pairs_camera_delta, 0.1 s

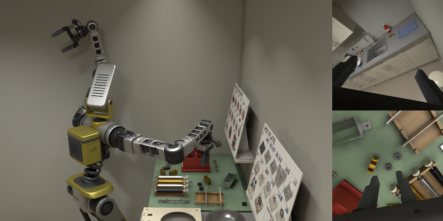R 207 281 1829, 1 96 30, -53 25 -81, 33. L -600 -377 1905, -88 47 -6, 22 53 82, 110. Base. Camera 1806, -1 -96 -29

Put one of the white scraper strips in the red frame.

R: position x=+12 y=+23 z=-37 rotation rx=+0.2 ry=+16.3 rz=+4.9 grip=+5 | L: position x=+0 y=+0 z=+0 | base forward=+0 left=+0 turn_left=+0.0
